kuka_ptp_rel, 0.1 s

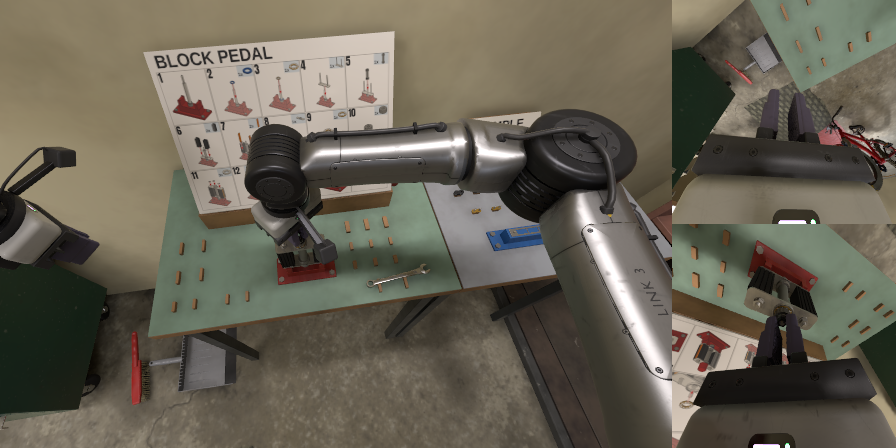R joints 92 14 -93 97 92 -87 -135, 478 26 151, 0 0 -100, -62 78 0, 9. L joints 109 69 -105 115 96 -79 5, 470 345 203, 13 -11 -98, -65 -76 0, 15. Torso joints 271. Base. Head -8 60. Camera 226 -10 604, 49 -7 -87, -14 -99 0

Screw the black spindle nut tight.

R: PTP_REL {A1 0.07, A2 0.09, A3 -0.25, A4 0.02, A5 0.05, A6 0.17, A7 5.84}
R: GRIP(7.4)
L: PTP_REL {A1 -0.09, A2 0.02, A3 -0.05, A4 0.03, A5 -0.09, A6 0.11, A7 0.01}
SET_torso({t1 1.0})
